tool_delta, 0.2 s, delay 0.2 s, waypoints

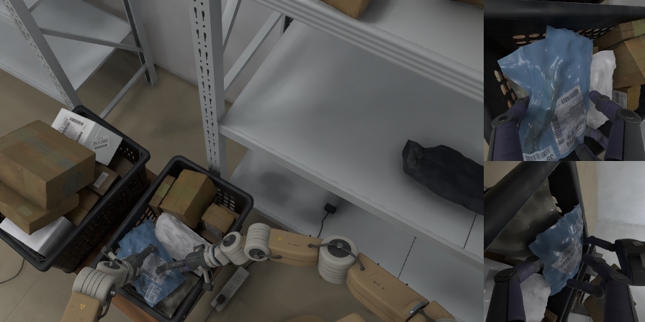R -187 1254 248, -82 55 -15, -53 -84 -16, 56, tips 0 -36 146, 0 36 146. L -262 1265 276, 17 91 37, 61 -39 69, 80, tips 0 48 146, 0 -49 146. Camera 1536, 2 90 43, 100 -2 0

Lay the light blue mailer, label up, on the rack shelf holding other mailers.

R504505507499500500498t500501500i500500500 L505504496485501499476t500494500i500513500
